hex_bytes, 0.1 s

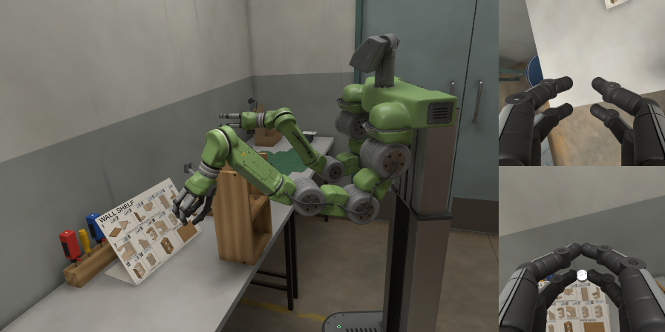R -131 311 1359, -93 2 36, 35 21 91, 0, tips 19 -7 146, 18 6 146, -18 13 147, -18 -13 147. L -223 484 893, -50 86 -6, 59 39 71, 21, tips 19 19 147, 18 -18 147, -18 -19 147, -18 19 147. Base. Camera 862, -3 35 94, 100 8 0

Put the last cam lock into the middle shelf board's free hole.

78E77C76683E7B27B2FFF800800800800800800800800800800800800800800800800800800D50800800800800800800800800800800800800800800800
